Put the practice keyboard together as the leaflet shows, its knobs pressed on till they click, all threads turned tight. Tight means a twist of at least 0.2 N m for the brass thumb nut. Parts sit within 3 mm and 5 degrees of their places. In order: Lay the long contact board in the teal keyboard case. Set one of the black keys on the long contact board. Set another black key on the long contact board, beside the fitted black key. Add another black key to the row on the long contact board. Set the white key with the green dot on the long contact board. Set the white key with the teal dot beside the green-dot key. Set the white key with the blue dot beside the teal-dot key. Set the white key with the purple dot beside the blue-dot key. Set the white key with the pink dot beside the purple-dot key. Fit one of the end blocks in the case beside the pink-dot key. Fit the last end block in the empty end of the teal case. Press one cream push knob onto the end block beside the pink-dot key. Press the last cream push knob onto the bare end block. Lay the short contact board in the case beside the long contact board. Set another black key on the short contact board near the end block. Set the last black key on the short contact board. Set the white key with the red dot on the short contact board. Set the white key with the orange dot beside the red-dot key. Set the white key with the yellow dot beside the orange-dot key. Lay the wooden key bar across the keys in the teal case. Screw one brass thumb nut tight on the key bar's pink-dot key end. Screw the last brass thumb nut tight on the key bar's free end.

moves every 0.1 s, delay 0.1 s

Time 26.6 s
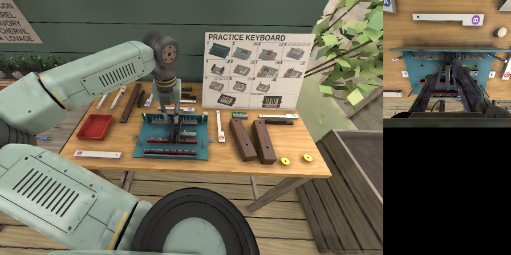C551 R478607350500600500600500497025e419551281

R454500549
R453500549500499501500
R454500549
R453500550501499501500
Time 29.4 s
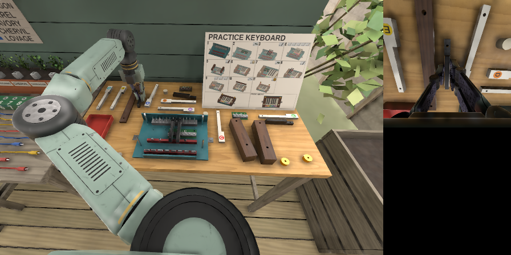C551 R438620392500600500600500500012e428563302

hold
hold
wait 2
R500494500
R501486499
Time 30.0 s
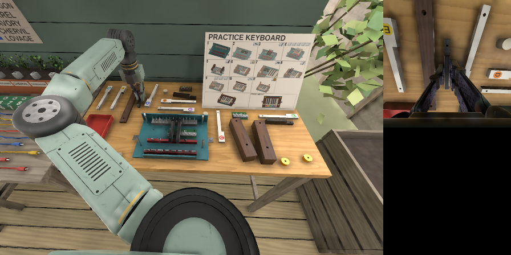C551 R438619392500600500600500500011e428563302

R506474494
R513467488
R524470478500501500500
R533480469
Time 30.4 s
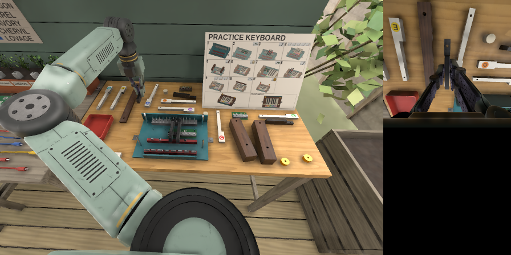C551 R442608389499600501600501500011e428558300

R541491461
R544498458
R547501456499501499500e491497481
R548500456e493498484
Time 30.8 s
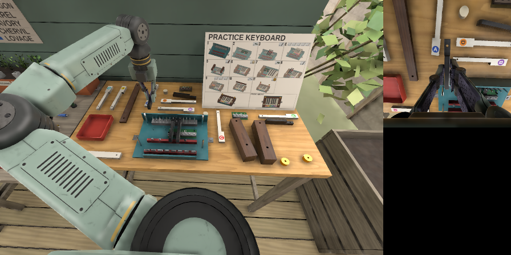C551 R459605372499600501600501499011e423553291

R546501457499501499500
R546501457
R546501457499501499500
R544500459
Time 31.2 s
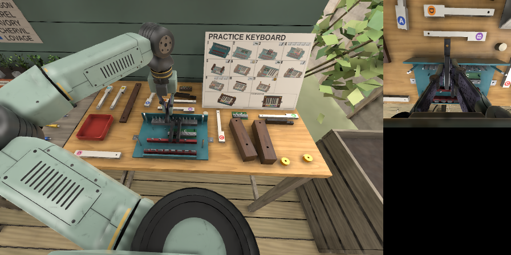C551 R478605354499600502600501497011e421551285

R537500465
R528501473
R518504484
R509506493
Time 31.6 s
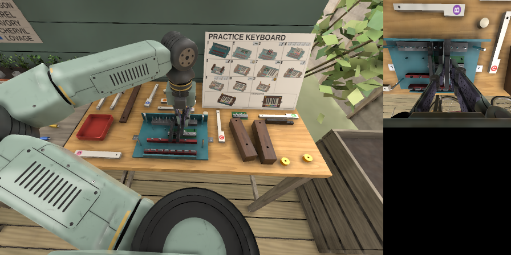C551 R492605341499600501600501497011e422547284

R503505498
hold
hold
hold
R500500500
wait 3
R500501500
R501503500499501500500
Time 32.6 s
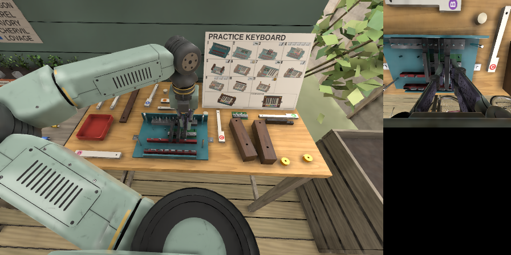C551 R493607340500600501600500497011e422548284

R501505500
R500505500500500500500
R500505500
R500506500
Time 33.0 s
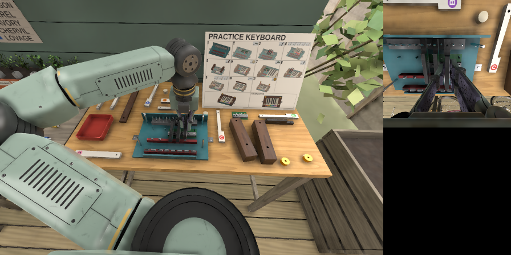C551 R494608340500600500600500496011e422549285

R500506500
R500506500
R500505500
R500505500
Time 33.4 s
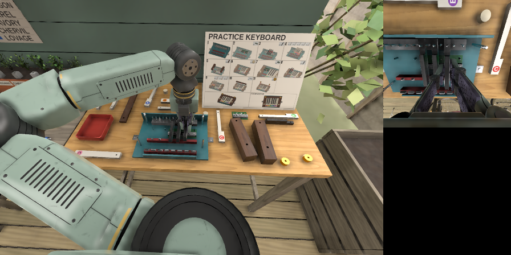C551 R494611340500600500600500496011e422550285

R500506500
R500505500
hold
hold
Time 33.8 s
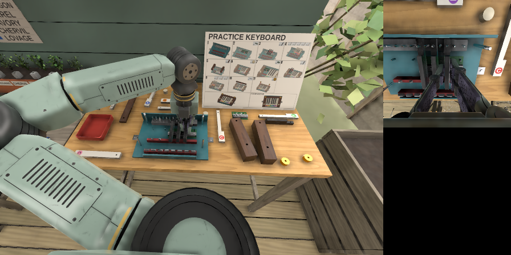C551 R494613340500600500600500496011e422550286

R500500500500500500510
R500500500500500500504
hold
hold
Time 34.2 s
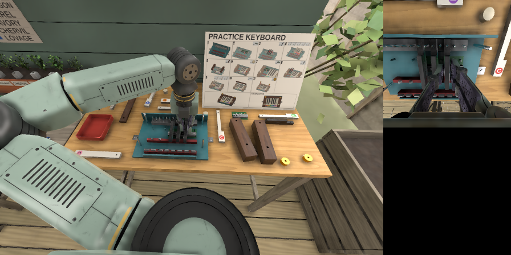C551 R494613340500600501600500496016e422551286

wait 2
R500492500
R501484500500501500519
R507475501500503500500
R517472503500506500500
